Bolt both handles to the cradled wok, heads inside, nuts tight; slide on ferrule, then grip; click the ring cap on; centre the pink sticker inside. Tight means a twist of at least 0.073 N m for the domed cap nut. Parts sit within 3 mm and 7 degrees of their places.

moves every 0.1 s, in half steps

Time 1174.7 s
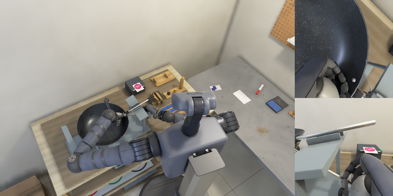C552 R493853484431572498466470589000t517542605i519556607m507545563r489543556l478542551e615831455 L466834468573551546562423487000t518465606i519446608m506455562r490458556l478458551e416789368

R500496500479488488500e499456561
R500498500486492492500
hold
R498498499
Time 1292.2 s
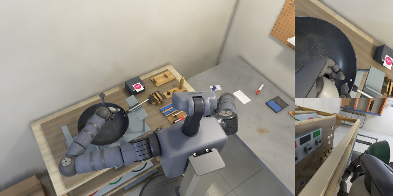C552 R520871462439547564427499432000t518535606i519554608m507544567r490541560l478541555e626802478 L457811463569554548571437469003t518467606i518439607m507457574r490460566l479461560e414770356

Rt500499500i500501500
Rt501498500i500503500
Rt500496501i499504500
Rt500496500i499507500m500500501r500500501l500500501
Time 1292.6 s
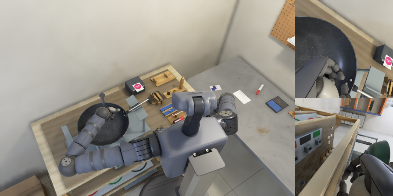C552 R520871462439547564427499432001t518533606i519556608m507544567r490541560l478541555e626802478 L457811463569554548571437469003t518467606i518439607m507457574r490460566l479461560e414770356

Rt499499500m500499503r500500502l500500502
Rt500501500m500499505
Rm500499504r500500502l500500502
Rr500500502
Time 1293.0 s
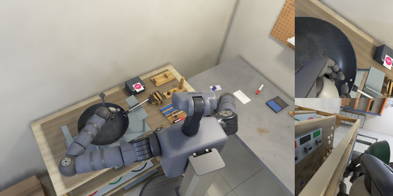C552 R520871462439547564427499432004t518533607i518562608m507543572r490541563l478540557e626802478 L457811463569554548571437469003t518467606i518439607m507457574r490460566l479461560e414770356

Rm499500502
Rr500500502l500500501
hold
Rm500501501r500499501 L500498500499502502500
R500496500r500499501l501499501 L501494507498508510500
R500492500 L504490515495514522500
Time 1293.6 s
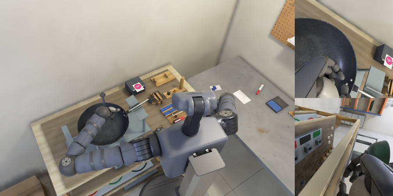C552 R520870462439547564427499432005t518533607i518562608m506543574r490541565l478540559e626802479 L457810464568556546572439467003t518467606i518439607m507457574r490460566l479461560e414771358

R500488500 L508484526493524534500
R500482500 L510478531493532545500
R500468500 L511478534495536550500
R501456503 L514478533497536551500
